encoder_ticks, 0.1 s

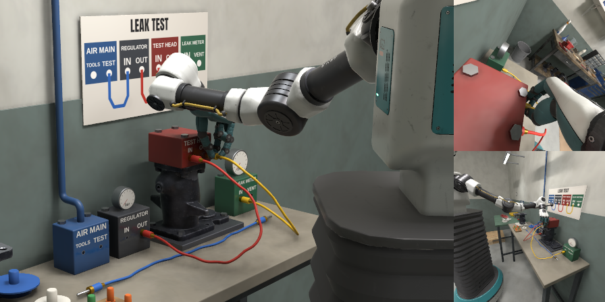R joints 35 49 48 2 -108 105, 300 -715 1017, -3 2 -100, -79 -61 1, 6, tips 9 37 123, 26 57 127, 5 59 127, -10 43 56, -22 42 51. Torso joints 452. Base. Camera 275 978 1411, 0 -97 -22, -100 0 1
2443,2602,2590,2074,824,3239,6,9,37,123,26,57,127,5,59,127,-10,43,56,-22,42,51,452,0,0,2048

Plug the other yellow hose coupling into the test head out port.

2508,2581,2518,2020,872,3217,0,22,83,95,17,29,112,4,32,110,-10,43,56,-22,42,51,452,0,0,2048
